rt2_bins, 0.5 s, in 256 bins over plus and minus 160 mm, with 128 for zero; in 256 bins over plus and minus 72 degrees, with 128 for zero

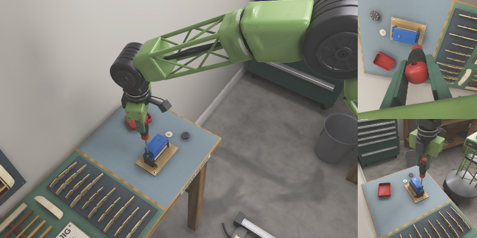R 927 32 1092, -1 0 -100, -24 97 0, 31. Base. Camera 599 541 1886, 24 -57 -79, -93 -37 -1

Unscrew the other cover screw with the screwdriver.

0 128 128 122 128 128 128 255 128 128 128
